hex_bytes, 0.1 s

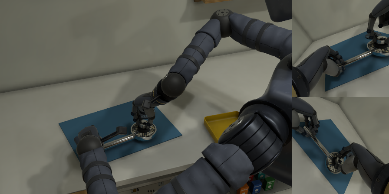R -4 865 1049, 0 100 1, -75 0 66, 21, tips 16 30 124, 24 65 125, 6 67 125, -10 41 57, -21 41 52. L -146 901 972, 19 91 38, 45 26 -85, 13, tips 15 -31 124, 21 -58 125, 4 -59 124, -12 -59 122, -28 -56 109. Base. Camera 926, 0 58 81, 100 0 0

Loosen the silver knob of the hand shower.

800800800808809579EF08008008008008008008008008007FA80A7F3800800800800800800800800800FFA800800800800800800800800800800800800800800800800800800
